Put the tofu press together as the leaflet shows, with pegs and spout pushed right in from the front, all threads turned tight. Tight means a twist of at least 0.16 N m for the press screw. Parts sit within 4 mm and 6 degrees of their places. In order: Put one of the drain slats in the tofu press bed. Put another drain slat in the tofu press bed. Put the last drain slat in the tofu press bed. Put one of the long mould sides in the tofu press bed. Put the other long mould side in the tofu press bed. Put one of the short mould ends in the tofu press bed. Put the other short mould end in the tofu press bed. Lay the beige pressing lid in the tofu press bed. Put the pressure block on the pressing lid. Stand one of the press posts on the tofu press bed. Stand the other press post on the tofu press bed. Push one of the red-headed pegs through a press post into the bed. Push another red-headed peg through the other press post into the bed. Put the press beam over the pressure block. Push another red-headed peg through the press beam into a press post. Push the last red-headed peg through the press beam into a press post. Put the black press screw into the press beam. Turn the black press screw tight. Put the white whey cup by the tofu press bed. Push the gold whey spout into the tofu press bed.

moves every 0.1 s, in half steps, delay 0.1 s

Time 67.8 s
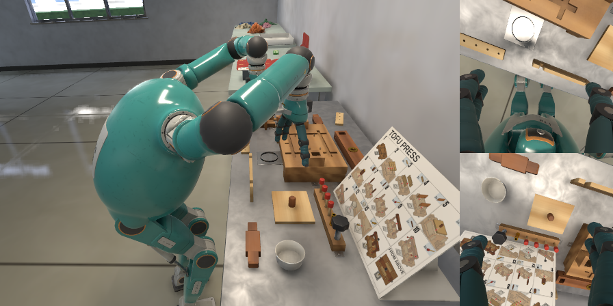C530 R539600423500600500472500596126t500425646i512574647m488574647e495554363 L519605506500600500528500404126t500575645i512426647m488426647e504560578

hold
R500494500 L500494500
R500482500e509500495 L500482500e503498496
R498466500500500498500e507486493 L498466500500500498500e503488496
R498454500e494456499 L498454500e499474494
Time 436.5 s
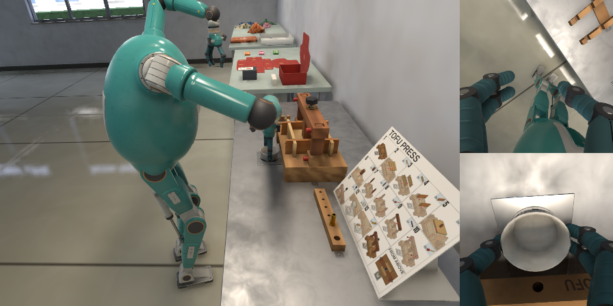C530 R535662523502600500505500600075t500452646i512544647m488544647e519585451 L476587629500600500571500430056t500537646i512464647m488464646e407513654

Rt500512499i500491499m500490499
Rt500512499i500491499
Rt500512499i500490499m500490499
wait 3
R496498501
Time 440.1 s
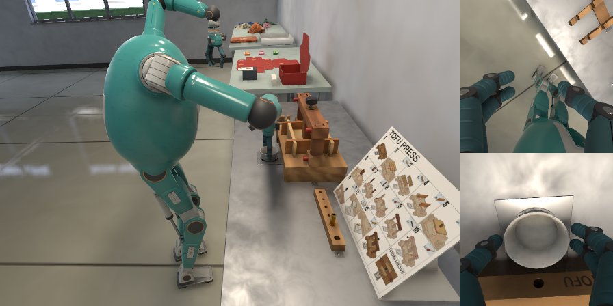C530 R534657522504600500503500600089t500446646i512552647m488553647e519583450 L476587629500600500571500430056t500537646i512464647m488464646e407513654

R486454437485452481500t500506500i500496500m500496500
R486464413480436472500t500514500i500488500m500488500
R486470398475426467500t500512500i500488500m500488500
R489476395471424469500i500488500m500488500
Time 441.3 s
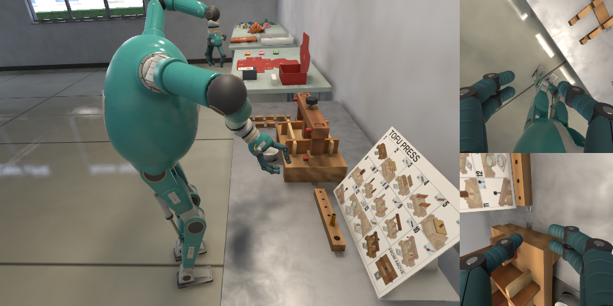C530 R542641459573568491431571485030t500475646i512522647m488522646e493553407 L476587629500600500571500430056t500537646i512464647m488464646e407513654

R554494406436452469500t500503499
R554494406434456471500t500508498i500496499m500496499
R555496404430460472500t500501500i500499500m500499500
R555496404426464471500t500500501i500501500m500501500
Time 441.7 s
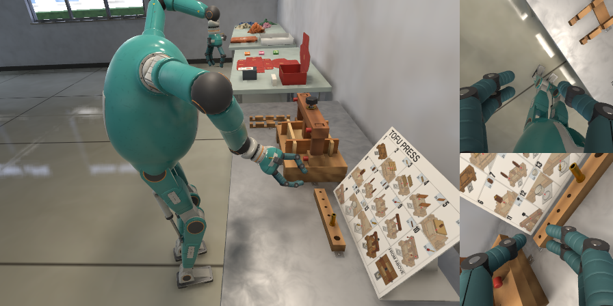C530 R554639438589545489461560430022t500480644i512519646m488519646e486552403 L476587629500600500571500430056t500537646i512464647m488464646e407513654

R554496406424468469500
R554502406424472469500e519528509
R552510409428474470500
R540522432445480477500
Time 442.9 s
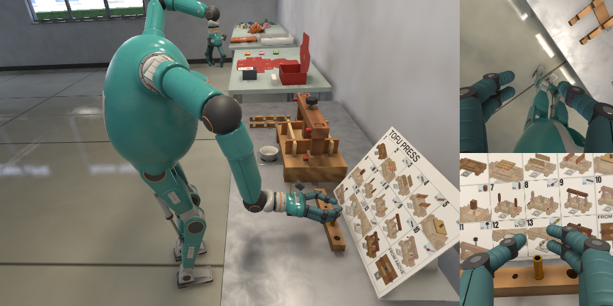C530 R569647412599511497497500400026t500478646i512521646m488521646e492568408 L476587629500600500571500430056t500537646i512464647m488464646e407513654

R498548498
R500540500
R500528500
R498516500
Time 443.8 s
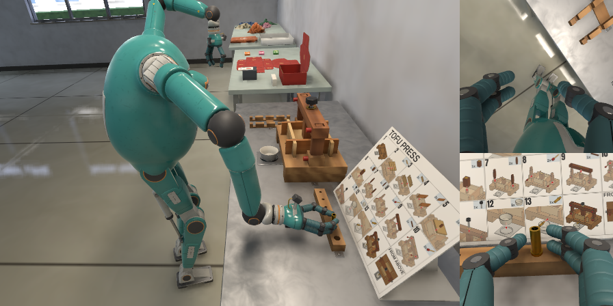C530 R568656412599511498498500400022t500481646i512519646m488520646e494577410 L476587629500600500571500430056t500537646i512464647m488464646e407513654

Rt500505500i500495500m500496500
Rt500505500m500496500
Rt500505500i500495500m500496500
Rt500501500i500498500m500496500
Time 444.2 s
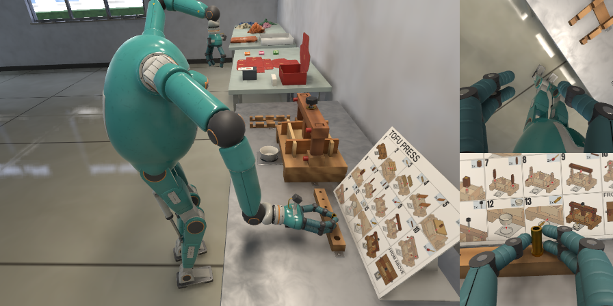C530 R568656412599511498498500400012t500486646i512515647m488515646e494577410 L476587629500600500571500430056t500537646i512464647m488464646e407513654

Rt500500499i500500499m500496500
Rt500505498i500497499m500499499
Rt500510496i500494498m500496498
Rt500514494i500491497m500493497
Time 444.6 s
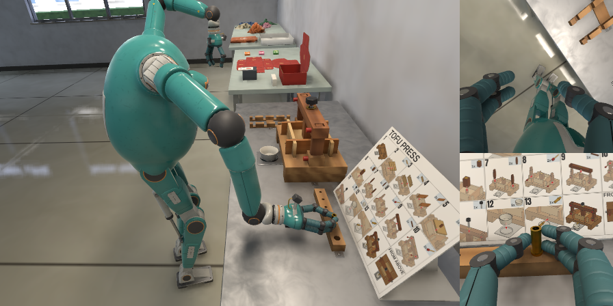C530 R568656412599511498498500400011t500486646i512514646m488514646e494577410 L476587629500600500571500430056t500537646i512464647m488464646e407513654

Ri500490497m500492497
Rt500512495
hold
Ri500490496
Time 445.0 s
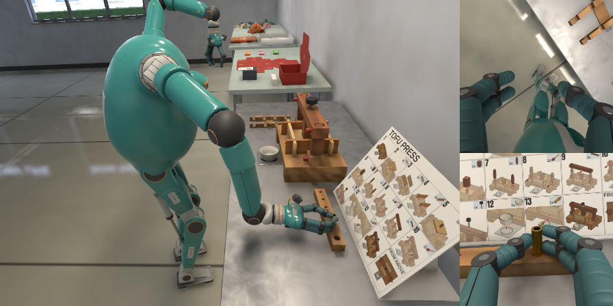C530 R568656412599511498498500400009t500488645i512514647m488513646e494577410 L476587629500600500571500430056t500537646i512464647m488464646e407513654

hold
hold
R500482500
R500462500
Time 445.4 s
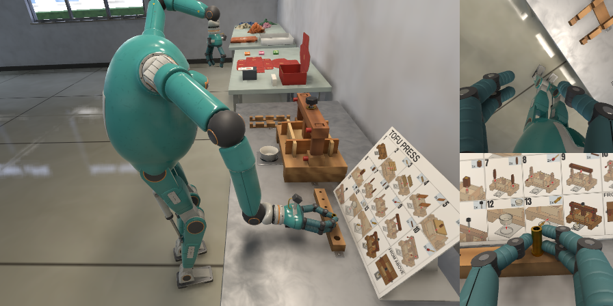C530 R568656412599511498498500400009t500488645i512514646m488513646e493575410 L476587629500600500571500430056t500537646i512464647m488464646e407513654

R497450504504502501500
R490448511510502504500
R471460530529508511500
R451476551548516518500
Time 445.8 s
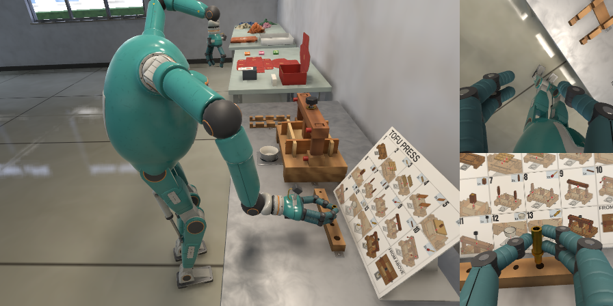C530 R566646413599513496495506400009t500488645i512513646m488513646e490564405 L476587629500600500571500430056t500537646i512464647m488464646e407513654

R436488570563522523500e482454487
R430494580571524526500e485460491
R431498584573528526500
R437498589573532526500
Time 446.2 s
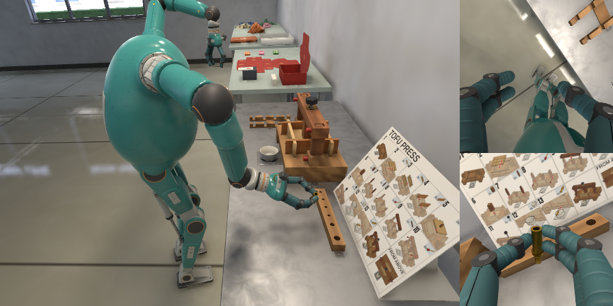C530 R552644428593535490473549417009t500488645i512513646m488513646e486555403 L476587629500600500572500430056t500537646i512464647m488464646e407513654

R442502594573534526500
R448500595571538526500
R457500598566542527500
R466502604564546527500
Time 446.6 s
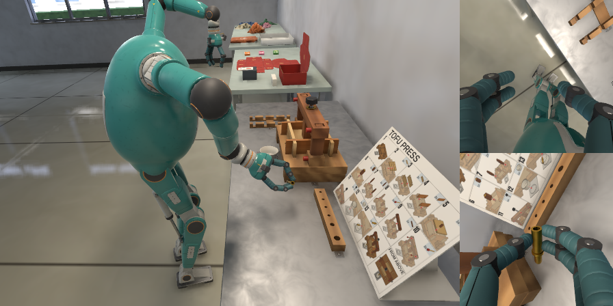C530 R540644449581558490443574464009t500488645i512513646m488513646e488555404 L476587629500600500571500430056t500537646i512464647m488464646e407513654

R476504606561550526500e556526540
R482506607554552527500
R486504607550556529500
R484506607548560528500
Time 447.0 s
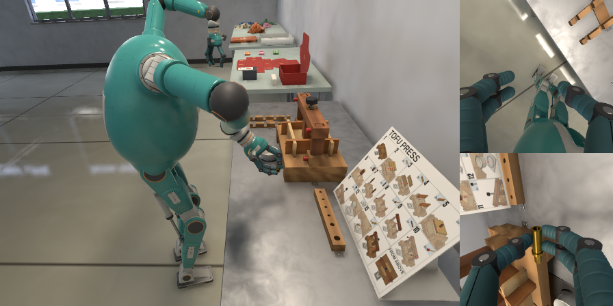C530 R535646472564576492427564523009t500488645i512513646m488513646e502562415 L476587629500600500571500430056t500537646i512464647m488464646e408513654

R485504605542562527500
R487504605538564527500
R486506607536568528500
R487506605532570530500
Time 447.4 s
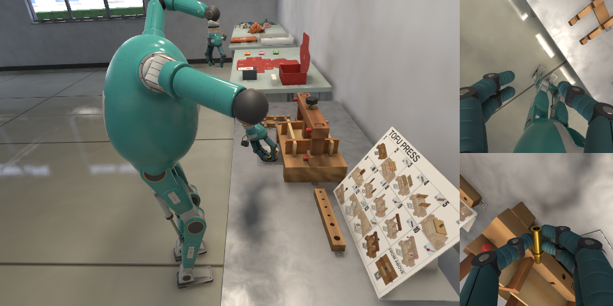C530 R531647496544590493440535572009t500488645i512513646m488513646e513573431 L476587629500600500571500430056t500537646i512464647m488464646e408513654

R487506605530572529500e533544583
R488510599530570529500e522542573
R491516578524562524500e510540552
R498522550517548519500
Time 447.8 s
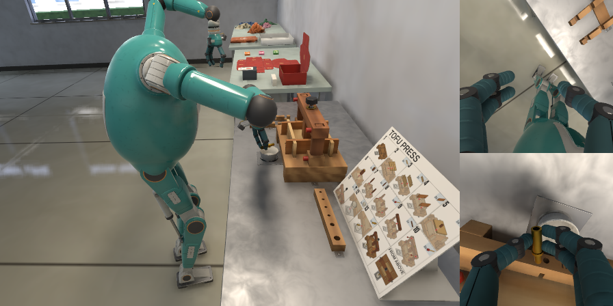C530 R528649518520598497483507598009t500488645i512513646m488513646e519583447 L476587629500600500571500430056t500537646i512464647m488464646e408513654

R518520523510530512500
R532516503505516507500
R524508500
R508504499500502500500
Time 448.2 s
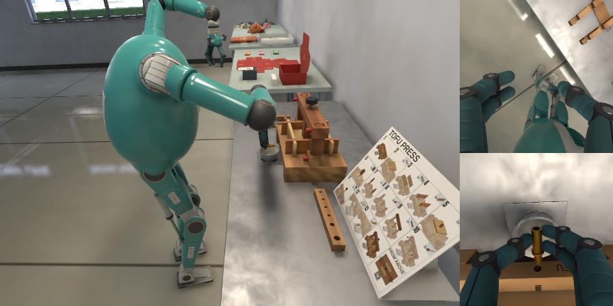C530 R532653523511599500504500600009t500488645i512513646m488513646e518585449 L476587629500600500571500430056t500537646i512464647m488464646e407513654

hold
hold
R502500498
R506500499
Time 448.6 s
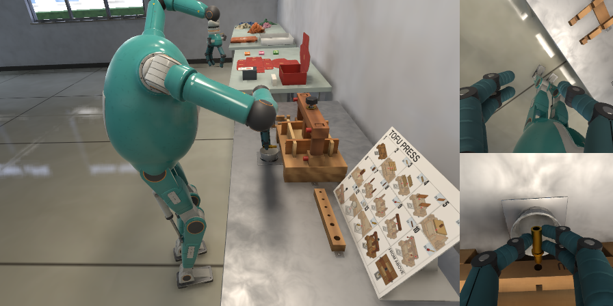C530 R532654523511599499504500600009t500488645i512513646m488513646e518585449 L476587629500600500571500430056t500537646i512464647m488464646e407513654

R508502499498500498500
R510502500496502497500t500511496m500491497
R510504500
R510502500
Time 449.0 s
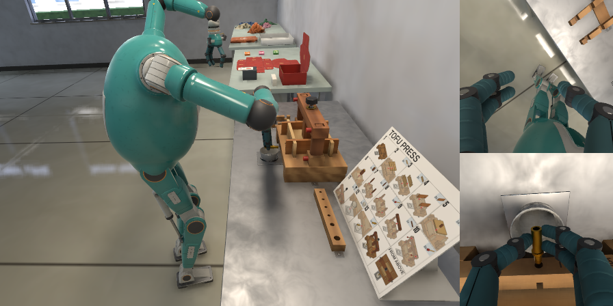C530 R534654523512599498505502600009t500487646i512513646m488513646e519585450 L476587629500600500571500430056t500537646i512464647m488464646e407513654

R510500500
R512498500
R512500500
R512502500500500498500
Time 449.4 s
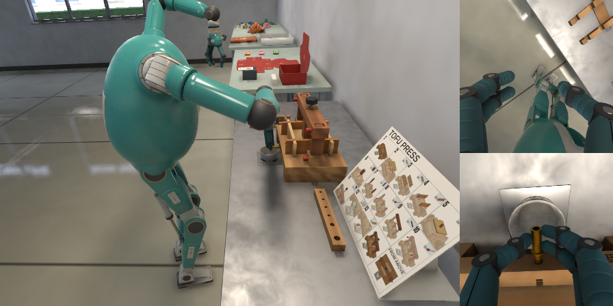C530 R537654522512599498505502600009t500487646i512513646m488513646e519585450 L476587629500600500571500430056t500537646i512464647m488464646e407513654

R510502500499500496500
R510502500499500494500
R510502500499500494500
R510502500501500494500
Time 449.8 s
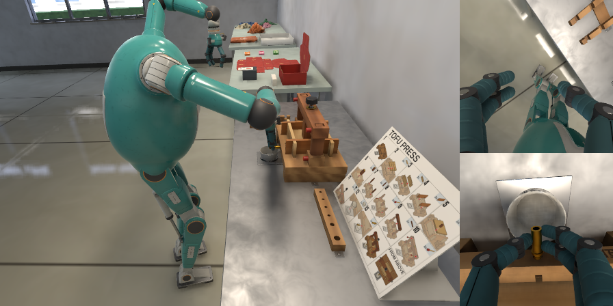C530 R539655522516599497505502600009t500487646i512513646m488513646e519585451 L476587629500600500571500430056t500537646i512464647m488464646e407513654

R510500500501500496500
hold
R502500498
R502502498500500498500
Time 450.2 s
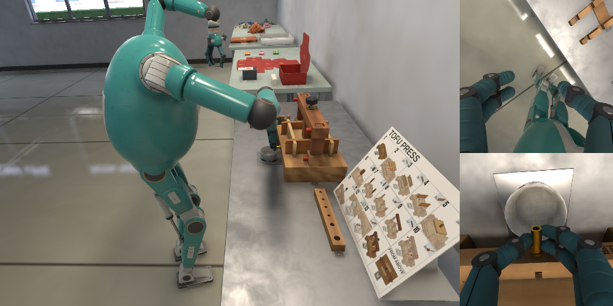C530 R540655522518598497505502600009t500487646i512513646m488513646e519585451 L476587629500600500571500430056t500537646i512464647m488464646e407513654

hold
hold
R500500500t500509496i500493497m500493497
Rt500504499i500497499m500497499
Rt500499500i500501500m500501500
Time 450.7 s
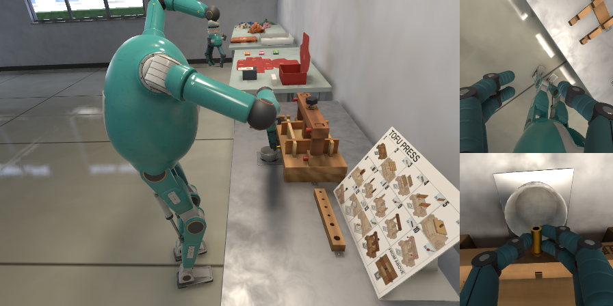C530 R540655522519598498505502600009t500487646i512514646m488513646e519585450 L476587629500600500571500430056t500537646i512464647m488464646e407513654

Rt500498500i500502500m500502500
Rt500497500i500503500m500503500
Rt500496500i500504500m500504500
Rt500493499i500506500m500507500
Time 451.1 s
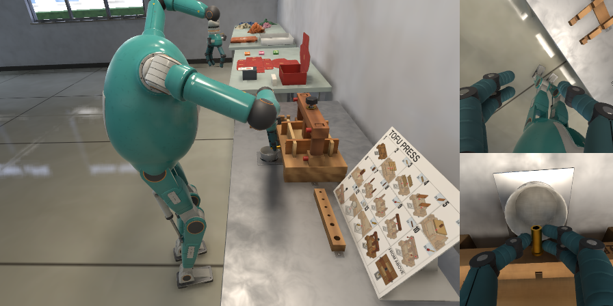C530 R540655522519598497505502600016t500483646i512517647m488516646e519585450 L476587629500600500571500430056t500537646i512464647m488464646e407513654

R498500502i500504500m500504500
Rm500503500
R498498500
R494482499
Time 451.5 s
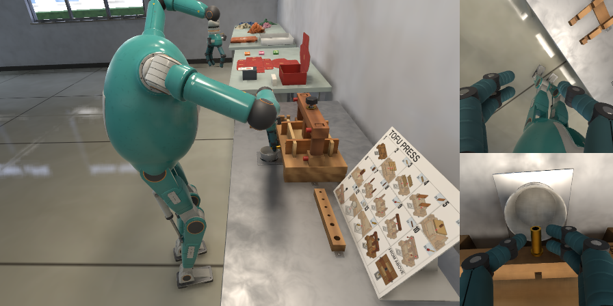C530 R540655522519598497505502600026t500478645i512521647m488521646e519585450 L476587629500600500571500430056t500537646i512464647m488464646e407513654

R488462500t500495500i500505500m500505500
R477440502t500490500i500510500m500510500
R465426500
R457422501
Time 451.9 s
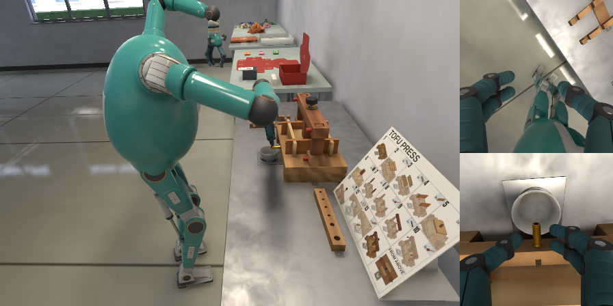C530 R535642523519598498505501600041t500470645i512528647m488529646e520580449 L476587629500600500571500430056t500537646i512464647m488464646e407513654

R453426500m500502500
R461442502498498502500
R474458500
R486480500
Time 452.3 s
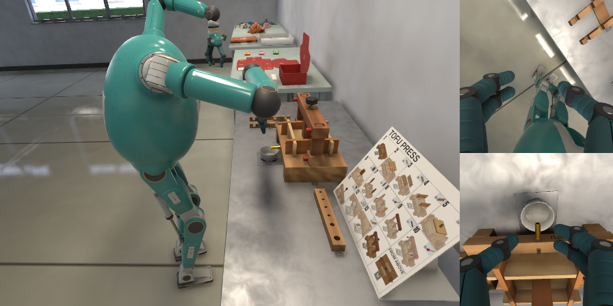C530 R527629523519598497504502600045t500468645i512530647m488530646e522575450 L476587629500600500571500430056t500537646i512464647m488464646e407513654

R496494499500500500500
hold
hold
hold
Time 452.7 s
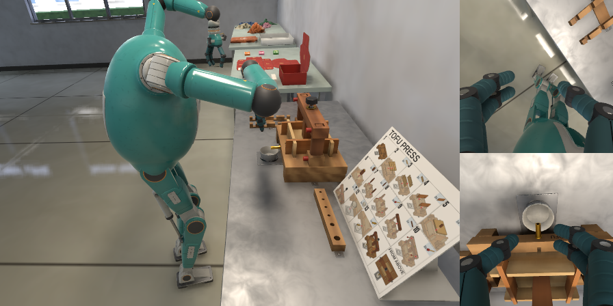C530 R526628523519598497504502600045t500468645i512530647m488530646e522574450 L476587629500600500571500430056t500537646i512464647m488464646e407513654

hold
hold
hold
hold
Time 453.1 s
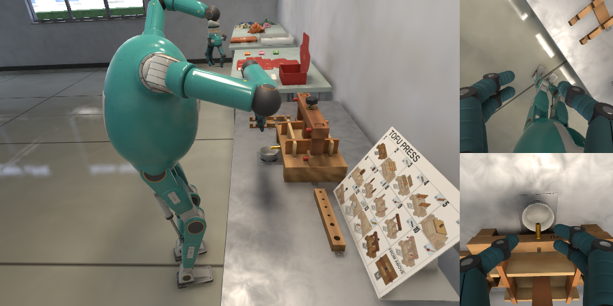C530 R526628523519598497504502600045t500468645i512530647m488530646e522574450 L476587629500600500571500430056t500537646i512464647m488464646e407513654

hold
hold
hold
hold
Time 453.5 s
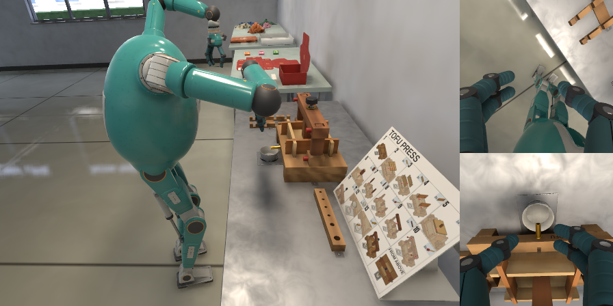C530 R526628523519598497504502600045t500468645i512530647m488530646e522574450 L476587629500600500571500430056t500537646i512464647m488464646e407513654

done
